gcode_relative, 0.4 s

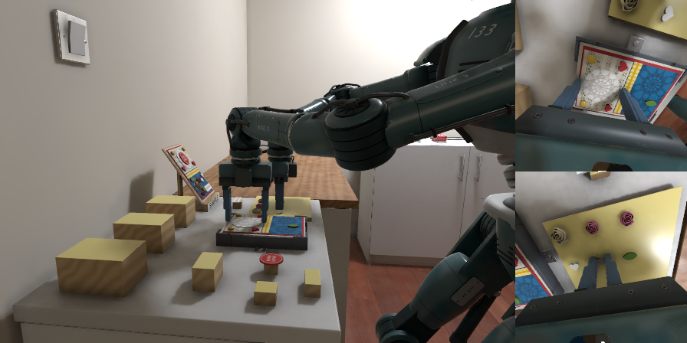R 471 -187 24, 0 0 -100, -1 -100 0, 16. L 537 -12 46, 0 0 -100, -100 0 0, 70. Base. Camera 426 710 291, 11 -97 -19, -99 -12 0

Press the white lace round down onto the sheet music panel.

T1 G91 G1 X0.0 Y0.0 Z0.0 A0.0 B0.0 C0.0 S11.3
T2 G91 G1 X0.0 Y0.0 Z0.0 A0.0 B0.0 C0.0 S45.8
